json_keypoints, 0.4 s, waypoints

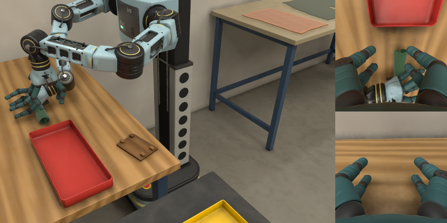R 647 34 40, 98 -1 -22, -1 -100 0, 80, tips 19 -48 131, 19 48 131, -19 48 131, -19 -48 131. L 537 181 101, 0 0 -100, 100 -1 0, 53, tips 19 35 131, 19 -34 131, -19 -34 131, -19 35 131. Base. Camera 706 1212 685, -46 -70 -55, -84 55 0
{"right": {"points": [530.0, 35.1, 67.0, 647.6, 83.8, 40.4, 646.4, -16.5, 40.5], "thumb": [19.0, -48.5, 130.7], "index": [18.6, 48.0, 131.2], "middle": [-18.6, 48.1, 131.3], "ring": [-18.6, -48.0, 131.0]}, "left": {"points": [536.4, 181.4, 220.8, 572.9, 180.7, 100.8, 500.1, 181.3, 100.7], "thumb": [18.7, 34.5, 130.9], "index": [18.6, -34.5, 131.1], "middle": [-18.6, -34.4, 130.9], "ring": [-18.6, 34.6, 130.8]}, "base": [0.0, 0.0, 0.000]}

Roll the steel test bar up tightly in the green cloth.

{"right": {"points": [528.5, 34.9, 65.0, 646.5, 83.7, 40.2, 645.3, -16.8, 40.4], "thumb": [19.0, -49.0, 131.1], "index": [18.6, 48.1, 130.7], "middle": [-18.6, 48.0, 130.9], "ring": [-18.6, -47.6, 131.0]}, "left": {"points": [536.8, 181.4, 220.6, 573.2, 180.7, 100.6, 500.5, 181.3, 100.6], "thumb": [18.7, 34.6, 130.9], "index": [18.6, -34.6, 130.7], "middle": [-18.6, -34.8, 130.4], "ring": [-18.6, 34.7, 130.7]}, "base": [-0.1, 0.1, 0.000]}
